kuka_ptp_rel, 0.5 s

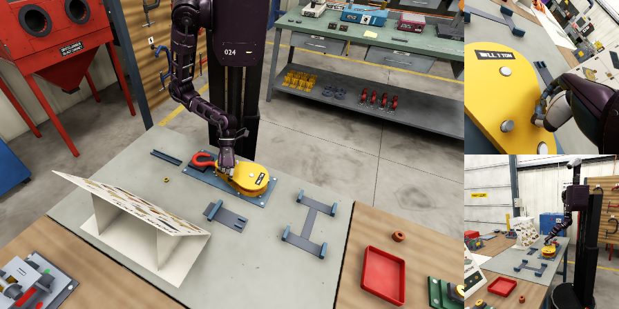R joints -14 16 -43 110 -27 -64 52, 301 -30 62, 1 0 -100, 100 -1 1, 7, tips 16 25 90, 15 52 92, 6 38 53, -9 36 47, -18 35 43. Torso joints 908. Base. Camera 918 -58 787, -70 4 -71, 4 100 2

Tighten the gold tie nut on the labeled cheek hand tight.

PTP_REL {A1 0.97, A2 1.65, A3 -0.72, A4 0.51, A5 2.87, A6 1.12, A7 -2.28}
GRIP(11.2)
SET_thumb({thumb_x 0.1, thumb_y -13.1, thumb_z 5.0})
SET_index({index_x -2.3, index_y 13.7, index_z 5.9})
